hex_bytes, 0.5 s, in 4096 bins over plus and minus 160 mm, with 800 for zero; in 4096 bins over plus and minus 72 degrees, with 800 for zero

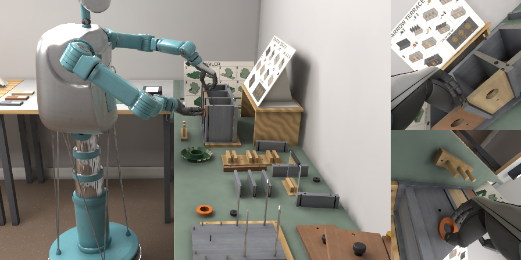R 35 639 1912, 100 0 5, -4 50 86, 34, tips 15 22 124, 24 71 126, 6 71 125. L 74 580 2099, 1 100 -1, -100 1 -4, 5, tips 16 -39 122, 23 -58 124, 6 -60 124. Base. Camera 788, 1 36 93, 100 -2 0

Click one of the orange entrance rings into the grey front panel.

8068038C2800800800A548008008008008008008008008007FB8038047F77FD800B8E7FC85880A8067C681180E7F480B7FB7FF800
